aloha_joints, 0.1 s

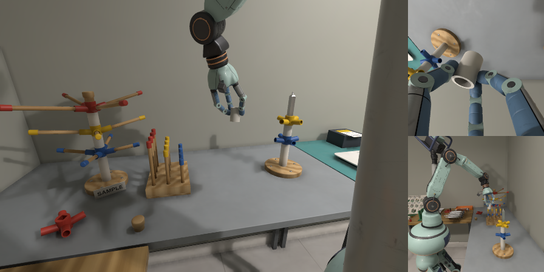R joints -30 15 105 -32 58 5, 442 143 284, 20 -34 -92, 74 67 -8, 20, tips 0 -36 152, 7 5 147, -8 4 147. Torso joints 285. Base. Camera -135 335 401, 93 -16 -33, -18 -98 -2
[-0.531, 0.259, 1.828, -0.562, 1.018, 0.095, 0.14, 0.000, -0.036, 0.152, 0.007, 0.005, 0.147, -0.008, 0.004, 0.147, 0.285, 0.000, 0.000, 0.000]

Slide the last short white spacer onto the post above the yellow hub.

[-0.431, 0.245, 1.772, -0.599, 1.119, 0.129, 0.04, 0.000, -0.020, 0.150, 0.003, -0.006, 0.143, -0.003, -0.006, 0.142, 0.285, 0.000, 0.000, 0.000]
